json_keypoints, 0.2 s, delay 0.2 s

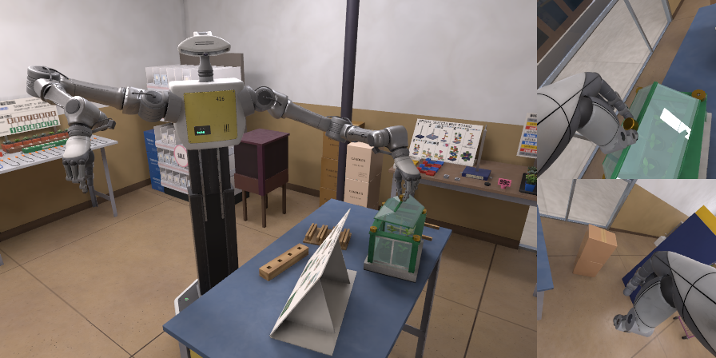R 522 -452 440, 0 0 -100, 98 -21 0, 21, tips 14 24 134, 17 77 136, 7 47 80, -11 43 71. L 624 624 275, -1 0 -100, -100 -1 1, 7, tips 16 -33 134, 20 -65 135, 7 -49 68, -11 -46 60. Base. Camera 1654 -230 851, -89 28 -37, 31 95 -2
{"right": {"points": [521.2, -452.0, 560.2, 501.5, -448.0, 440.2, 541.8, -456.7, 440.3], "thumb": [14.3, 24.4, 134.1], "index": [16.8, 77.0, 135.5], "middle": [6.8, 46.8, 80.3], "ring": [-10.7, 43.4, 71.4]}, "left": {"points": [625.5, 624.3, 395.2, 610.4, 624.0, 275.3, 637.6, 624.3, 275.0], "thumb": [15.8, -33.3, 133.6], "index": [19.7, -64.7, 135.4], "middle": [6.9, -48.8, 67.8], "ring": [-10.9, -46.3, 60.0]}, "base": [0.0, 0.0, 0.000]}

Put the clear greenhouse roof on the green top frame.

{"right": {"points": [520.6, -452.2, 560.4, 500.9, -448.2, 440.3, 541.1, -456.9, 440.5], "thumb": [13.9, 24.1, 134.1], "index": [16.4, 77.3, 135.5], "middle": [6.7, 46.9, 80.1]}, "left": {"points": [624.9, 623.7, 390.0, 614.3, 623.6, 270.1, 634.3, 623.8, 270.0], "thumb": [22.8, -54.3, 126.6], "index": [21.0, -44.0, 127.2], "middle": [6.9, -48.9, 67.8], "ring": [-10.9, -45.5, 60.6]}, "base": [-0.1, -0.1, 0.000]}
